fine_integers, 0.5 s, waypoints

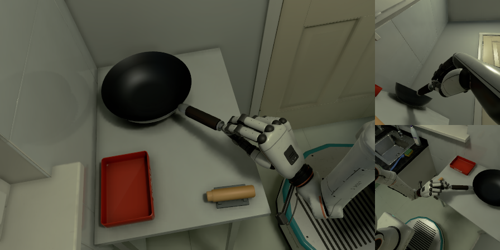R 556 -192 935, 48 -84 -26, 7 -26 96, 0, tips 23 59 175, 33 80 178, 10 74 176, -14 60 80, -31 59 72. Base. Camera 753 179 1611, -12 -53 -84, -94 33 -8
55602,-19227,93532,18115,4144,4140,0,2347,5919,17515,3319,7966,17756,1045,7424,17636,-1442,6035,7963,-3129,5925,7249,0,0,0

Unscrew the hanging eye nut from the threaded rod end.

55111,-18208,93732,19213,-1261,8055,3534,2163,3815,17627,3312,9604,17747,960,9452,17724,-1423,5780,8793,-3053,5681,7914,-32,10,0
